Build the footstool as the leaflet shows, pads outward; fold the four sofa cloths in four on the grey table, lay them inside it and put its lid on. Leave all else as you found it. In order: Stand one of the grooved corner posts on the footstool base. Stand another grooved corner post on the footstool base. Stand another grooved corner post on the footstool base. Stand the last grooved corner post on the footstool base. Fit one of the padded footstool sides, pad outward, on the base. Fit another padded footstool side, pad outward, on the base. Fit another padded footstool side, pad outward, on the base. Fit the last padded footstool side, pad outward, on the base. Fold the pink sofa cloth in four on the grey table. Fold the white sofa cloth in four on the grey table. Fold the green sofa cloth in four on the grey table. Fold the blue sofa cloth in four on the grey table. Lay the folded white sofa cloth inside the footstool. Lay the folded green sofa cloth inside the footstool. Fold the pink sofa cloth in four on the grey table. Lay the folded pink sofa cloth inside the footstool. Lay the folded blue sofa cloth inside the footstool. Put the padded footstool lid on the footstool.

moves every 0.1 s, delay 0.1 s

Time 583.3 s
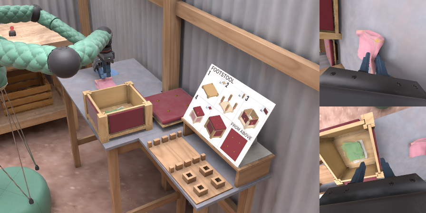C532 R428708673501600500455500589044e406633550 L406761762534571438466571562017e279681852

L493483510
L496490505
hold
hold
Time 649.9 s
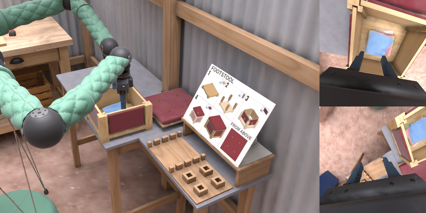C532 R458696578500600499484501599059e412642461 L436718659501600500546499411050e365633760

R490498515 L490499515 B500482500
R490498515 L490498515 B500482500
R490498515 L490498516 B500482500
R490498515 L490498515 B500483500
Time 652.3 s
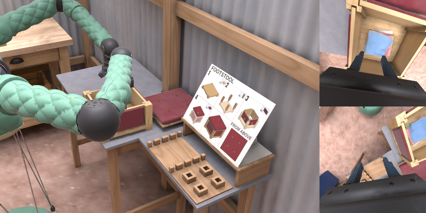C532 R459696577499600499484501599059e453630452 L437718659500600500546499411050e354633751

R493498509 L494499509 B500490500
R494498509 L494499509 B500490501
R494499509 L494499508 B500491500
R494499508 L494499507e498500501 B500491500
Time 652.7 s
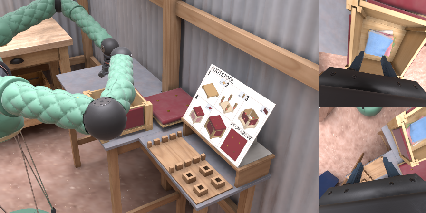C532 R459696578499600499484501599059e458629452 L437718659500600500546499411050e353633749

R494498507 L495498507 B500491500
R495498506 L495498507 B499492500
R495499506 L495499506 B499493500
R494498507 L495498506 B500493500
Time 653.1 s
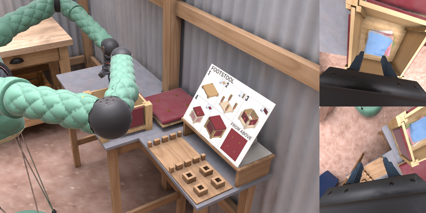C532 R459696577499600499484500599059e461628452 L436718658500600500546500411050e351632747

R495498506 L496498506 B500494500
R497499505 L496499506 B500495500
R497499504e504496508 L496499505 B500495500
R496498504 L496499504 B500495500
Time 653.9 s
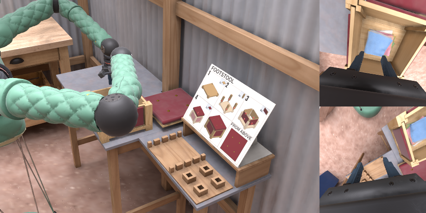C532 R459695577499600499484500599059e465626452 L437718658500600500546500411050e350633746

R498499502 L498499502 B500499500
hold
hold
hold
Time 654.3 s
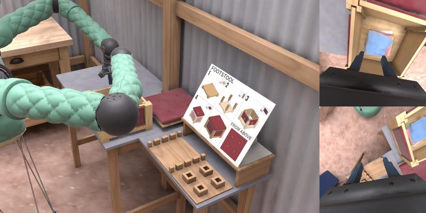C532 R459696577499600499484500599059e465626452 L437718659500600500546500411050e350633746

R500499502500498500503 L500498502500499500500
R502499504500496500504 L501498504500497500504
R504500508500493500500 L503497507500494500500
R506500510500491500504 L505497509500492500508
R508501513500489500500 L508496511500490500500
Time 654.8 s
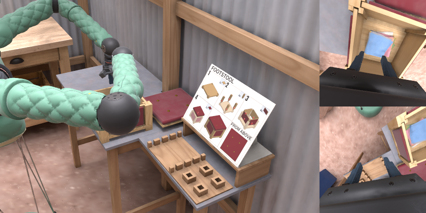C532 R460696579499600499476500597066e467626455 L438718661500600500551500414058e349633746

R509501514500487499500 L508496512500489500505
R510501515500486499500 L508496512500488500500
R510501515500486500505 L509495513500488499504
R510501515501486500500e509500520 L509495513500488499500
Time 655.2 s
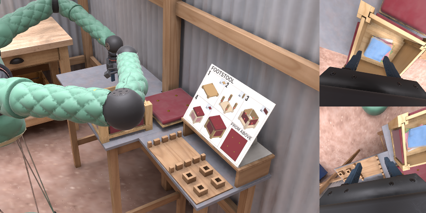C532 R465697585500600499458501591071e470626462 L442717666500600500565500424067e349633746

R510501515501486500503e508498518 L508496513500488500504
R510501514500486500500 L508496513500489500500
R510501515500485500503 L509495513500488500504e504499498
R510501515500485499500 L509495513500488500500
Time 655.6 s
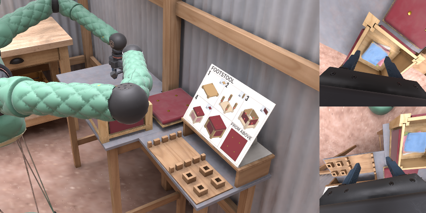C532 R470698592499600499440500580077e473625468 L446715671500600500577500436075e348632746

R510501515500486499500 L509496512501488500504
R510501515500486500500 L509497512501488500500
R510501515501486500505 L510497512500489500503
R510502515501486500500 L510498511500489500500
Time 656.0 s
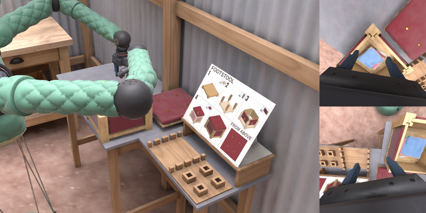C532 R475699598500600499424500565082e475625474 L451714676500600500587500451082e349631746

R510502515500486500503 L511499510500488499500
R511502515500486499500 L512500510500488499500
R511503515500486499500 L512501510500488500503
R512505515500486500500e507502521 L512501509500488500500
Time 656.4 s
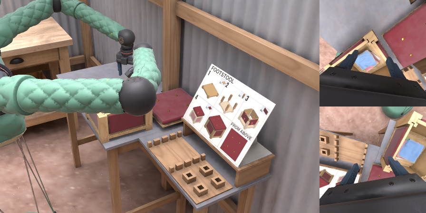C532 R480701604500600499412500548085e478627480 L457714681500600500594500467085e351632745

R514506516501486500503 L512501508500488500500
R515507515501486500500 L512502508500488499500
R514508515500486500500 L512502507500489499504e514504493
R514508515500486499500 L513502507500489500500
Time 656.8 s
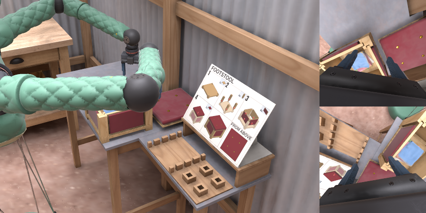C532 R487705611499600500404499528088e480628487 L462716684500600500599500485089e354633744

R515509515500486499504 L513501507500488500500
R515509515500486500500 L513502508500488500500
R515508515500486500500 L513501508500488499504
R515508515501486499500 L512501508500488499500
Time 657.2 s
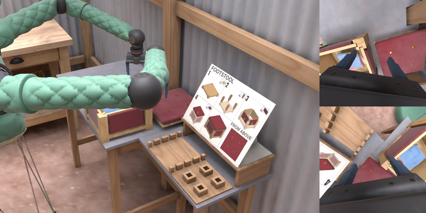C532 R494709617499600499400499507092e482631494 L469717688500600500600500502093e357633742

R515509515501486499503 L512501508501488500500
R515509515500486500500 L512502507500489500500
R515509515500486500500e505508527 L513502507500488499503
R515508515500486500500 L513502508500488499500
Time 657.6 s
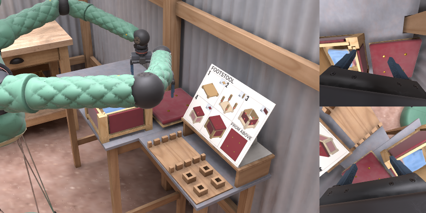C532 R501714624500600500401499486095e484633501 L475719691500600500598500520096e361635740

R515508515500486499503 L513501508500489500500
R515509515500486499500 L512501508500489500500
R515509515500486500500 L512501508501488500504
R513507513500488500500 L511501507501489500500
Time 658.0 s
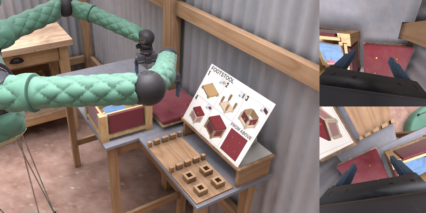C532 R508718631500600499406500465098e485636509 L481720694500600500593500537100e365636738

R510505510501490500500 L509501505500491499500
R507504507501493499500 L505500503500494499500
R504502505500495499500 L503499503500496500500e510504493
hold
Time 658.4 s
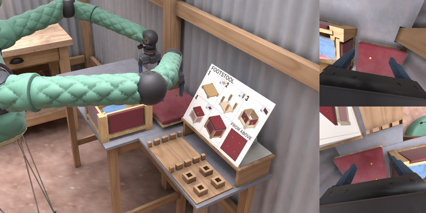C532 R513721635500600500412500453098e485638513 L485721697500600500588500548100e367636736

hold
R499498500
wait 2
L499499500
R500500500 L500501500
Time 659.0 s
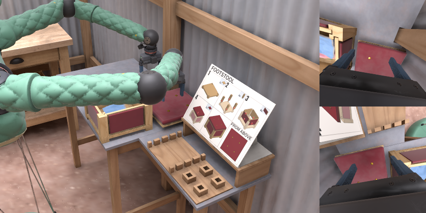C532 R513721635500600500412500452098e485638514 L485721697500600500588500548100e367636736

R502504500 L500504501
R505509500 L501509503
R509513501499500499500 L503514505
R513518501498500499500 L505519507
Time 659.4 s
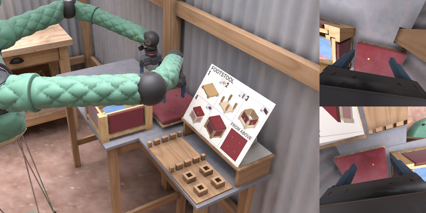C532 R516725635501600499412500452098e486640515 L486725698500600500588500548100e368638735

R515522501498500499500 L505523508
R517525500498500499500e501516523 L505526509
R517525501498500499500 L506526508500500499500
R515525501 L506526507
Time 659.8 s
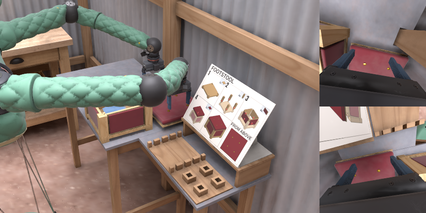C532 R524736636501600496413499452098e486645521 L489736702500600500588500548100e371645734

R512526500499500498500 L504527506
R509525500 L502525504
R504523500 L500521501
R501519500 L499517501
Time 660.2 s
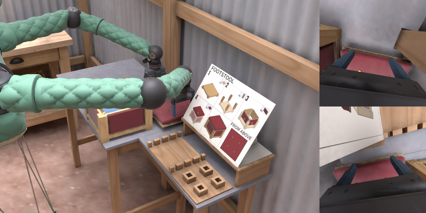C532 R528747636503600495413500452098e486651524 L491748703500600500588500548100e373651733

R499512500 L499512500
R499506500 L499506500
hold
hold
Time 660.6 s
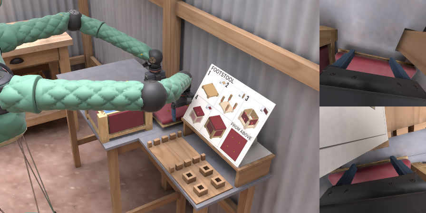C532 R528752636503600495413500452098e486653525 L491752704500600500588500548100e373654732

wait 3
R499499499
hold
hold
R499498500
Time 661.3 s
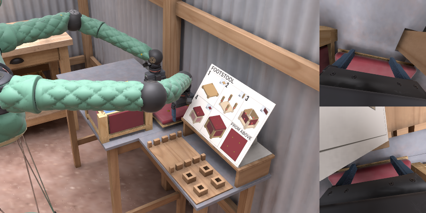C532 R528752636503600495413500452098e486653525 L491751704500600500588500548100e373654732

hold
L499499500
R499500500 L499500500
R499501500 L498502500
R499503500 L498503500e510506492
R499503500 L499504500e509507492
R498504499 L499504499
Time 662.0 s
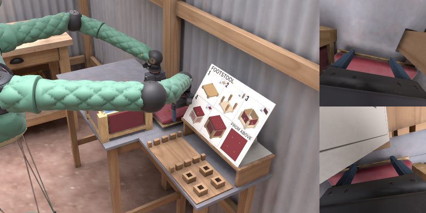C532 R528753636503600495413500452098e486654525 L491753704500600500588500548100e374653732

R498504499 L498505499
R499504500 L499503500
R499504500499500500500 L499504500
R498504500 L499505500
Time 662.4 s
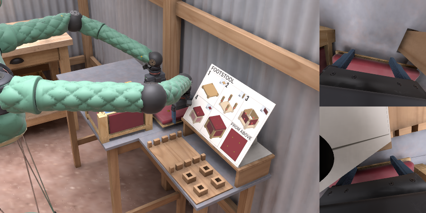C532 R528755636503600495413500452098e486656526 L491755704500600500588500548100e374655732

R498504500 L499505500
R499504500 L498504500
R499504500 L498504499
R499504500 L498504499
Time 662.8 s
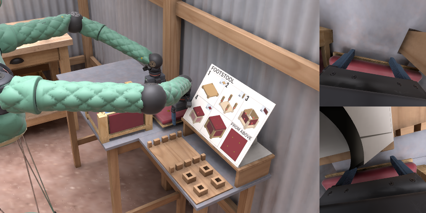C532 R528758636503600494413500452098e486657527 L491758704500600500588500548100e374656731

R499504499 L499504499
R499504499 L499504500
R498504500 L499504500
R498503500 L499504500
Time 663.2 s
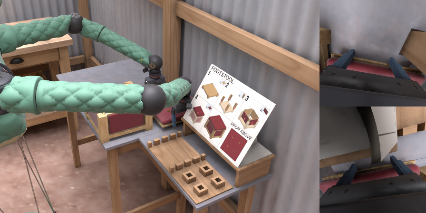C532 R528760636503600494412500452098e485659527 L491761704500600500588500548100e375658731

R499503500 L499503500
R499502500e499508514 L498502500
Re499506514
hold
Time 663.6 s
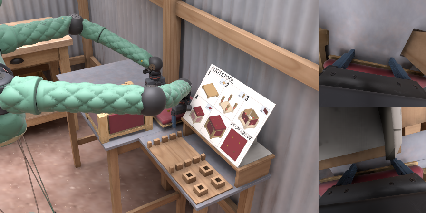C532 R528762636503600494413500452098e485659528 L491763704500600500588500548100e375659731

R499498499
hold
hold
hold
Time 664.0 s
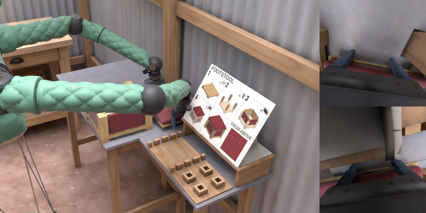C532 R528762636503600494413500452098e485659528 L491762704500600500588500548100e375659731

R498498502 L500499499
R496498504 L501499496
R495498505 L502499494
R495498506 L502498494
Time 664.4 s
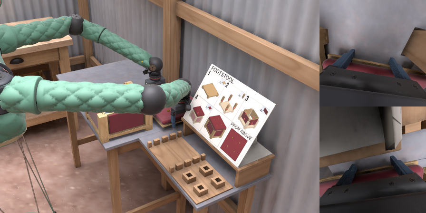C532 R528762637503600494412500452098e485659529 L491763703500600500588500548100e376659730

R495498507 L503498493
R494498508 L504498492
hold
hold
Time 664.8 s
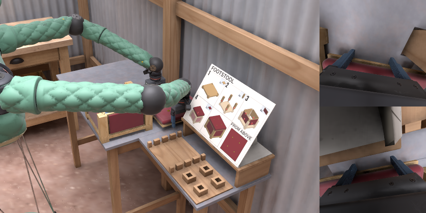C532 R528762637503600494412500452098e485659529 L491763703500600501588500548100e376659730

L503498491
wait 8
R494497508 L503497491
R494495508 L503495491
R494493508 L503493491
R493491508 L503491491
R493489508 L503488491
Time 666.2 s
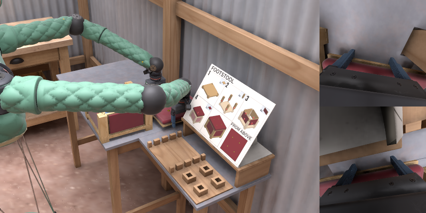C532 R528762637503600494412499452098e485658529 L491762703499600501588500548100e376658730

R493488507 L503486490
R493487507 L503486490
R493488508 L503486491
R494488508 L503487491
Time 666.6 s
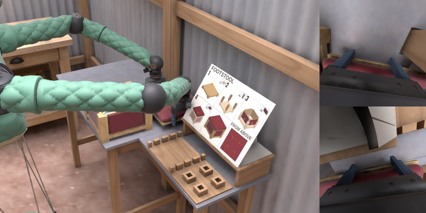C532 R528758637503600494412499452098e486656528 L491759703499600501588500548100e375656730

R494489508 L503487491
R494489508 L504488490
R493490508 L503488491
R493491508 L503490490
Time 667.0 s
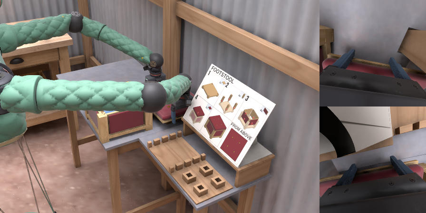C532 R528755637503600494412499452098e486655527 L491756703499600501588500548100e375655731

R493493508 L503492490
hold
hold
hold
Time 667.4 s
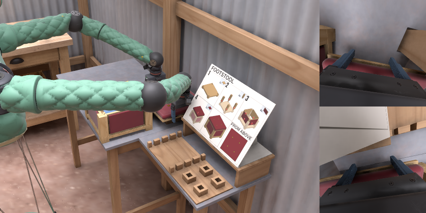C532 R528754637503600494412499452098e486655527 L491755703499600501588500548100e375655731

R494494508 L503493491
R494491508 L503490491
R493487508 L503486491
R493483508 L503482490
R494478508 L503477490
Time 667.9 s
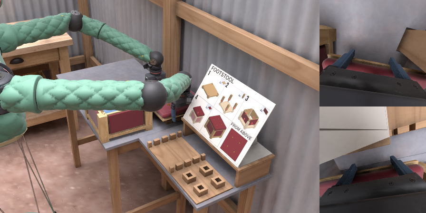C532 R528752637503600494412499452098e486653526 L491752703499600501588500548100e374653731

R494473508 L504472491
R493471508 L503469491
R493470508 L503468490
R494468508 L503467491
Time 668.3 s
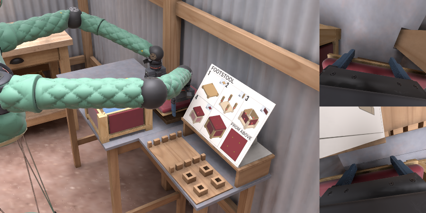C532 R528742637503600494412499452098e486648524 L491743703499600501588500548100e373648733

R494469508 L503468491
R494469508 L503468491
R494468508 L503467491
R492470507 L501469490
